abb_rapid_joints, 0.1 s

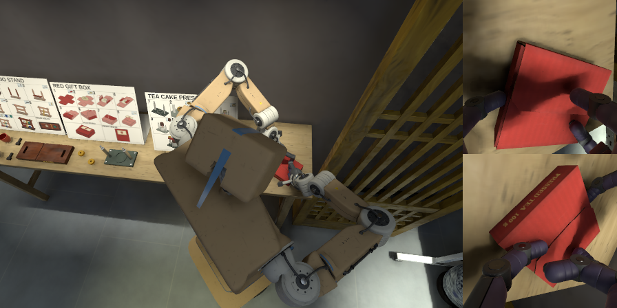R joints 83 8 -107 103 -41 -25 107, 354 54 45, 22 51 -83, 33 77 55, 0, tips 0 0 146, 0 11 108. L joints 97 27 -122 116 -42 -19 -62, 372 127 35, 22 -30 -93, 56 -74 37, 63, tips 0 38 138, 0 -41 139. Torso joints 496. Base. Camera -91 -234 1148, 23 42 -88, 82 -56 -5
T_ROB_R: MoveAbsJ [83.4,7.9,-107.5,102.8,-41.0,-25.1,106.9], vmax, fine, tool0;
T_ROB_R: g_MoveTo 0.0;
T_ROB_R: Set_thumb [0.0,0.3,146.0];
T_ROB_R: Set_index [0.0,11.4,108.2];
T_ROB_L: MoveAbsJ [96.8,26.9,-122.2,115.8,-41.6,-19.1,-62.3], vmax, fine, tool0;
T_ROB_L: g_MoveTo 62.8;
T_ROB_L: Set_thumb [0.0,38.3,137.9];
T_ROB_L: Set_index [0.0,-41.2,138.8];
Set_torso [496.0];
Set_base [0.0,0.0,0.0];

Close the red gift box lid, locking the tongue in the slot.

T_ROB_R: MoveAbsJ [82.8,7.6,-107.8,102.1,-40.6,-25.2,106.5], vmax, fine, tool0;
T_ROB_R: g_MoveTo 6.2;
T_ROB_R: Set_thumb [0.0,-11.6,151.0];
T_ROB_R: Set_index [0.0,11.5,108.1];
T_ROB_L: MoveAbsJ [96.5,26.0,-121.9,115.1,-41.5,-19.2,-61.8], vmax, fine, tool0;
T_ROB_L: g_MoveTo 48.1;
T_ROB_L: Set_index [0.0,-33.2,138.8];
Set_base [-0.1,0.0,0.0];
